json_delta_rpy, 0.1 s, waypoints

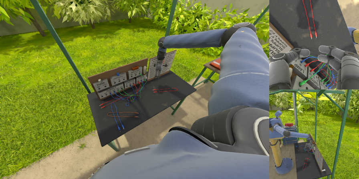R 744 -569 244, -6 5 -100, -85 52 8, 24, tips 0 -24 159, 15 22 160, -15 22 160. Base. Head -23 49. Camera 128 -41 913, 60 -26 -76, -40 -92 0

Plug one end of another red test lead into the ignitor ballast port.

{"arm": {"position": {"x": -3.0, "y": -10.3, "z": -26.7}, "rotation": {"roll": 0.0, "pitch": 0.7, "yaw": 5.9}, "grip": 0.16, "thumb": {"thumb_x": 0.0, "thumb_y": 0.1, "thumb_z": 0.0}, "index": {"index_x": 0.0, "index_y": -0.1, "index_z": 0.1}, "middle": {"middle_x": 0.0, "middle_y": -0.1, "middle_z": 0.1}}, "base": {"forward": -0.1, "left": 0.4, "turn_left": 0.0}, "head": {"pan": 0.6, "tilt": 0.0}}
